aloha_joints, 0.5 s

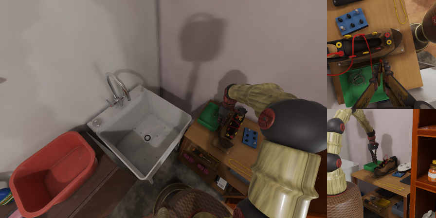R joints -21 23 22 85 -10 56 -52, 603 177 117, -3 -17 -98, -98 18 0, 2. Torso joints 159. Base. Head 39 54. Camera 36 240 841, 46 37 -81, 62 -78 0
[-0.367, 0.400, 0.378, 1.488, -0.183, 0.970, -0.907, 0.01, 0.159, 0.000, 0.000, 0.000, 0.674, 0.941]

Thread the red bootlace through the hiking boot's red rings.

[-0.366, 0.393, 0.381, 1.495, -0.181, 0.961, -0.908, 0.00, 0.160, 0.000, 0.000, 0.000, 0.673, 0.941]
